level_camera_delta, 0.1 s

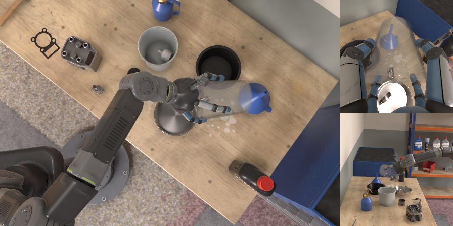R 121 788 121, 79 61 -3, -34 39 -85, 118, tips 0 -72 149, 67 -3 150, 1 62 150, -67 -3 149. Camera 1807, 0 99 10, 100 0 0

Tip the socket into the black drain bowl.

R540481556500485500485t503531500i456489494m497476500r533500500
